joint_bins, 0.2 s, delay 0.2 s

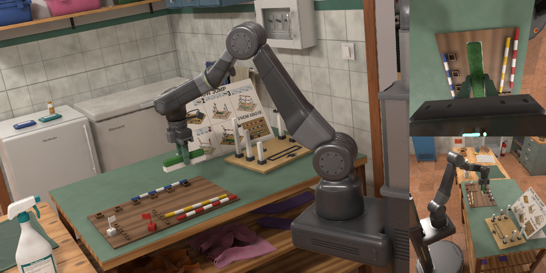R joints -16 39 74 0 68 -53, 602 87 149, 0 1 -100, -93 36 0, 27. Torso joints 470. Base. Camera -603 1297 763, 64 -71 -30, -77 -62 -16

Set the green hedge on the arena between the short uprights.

145 122 136 129 128 108 49 128 128 128 128
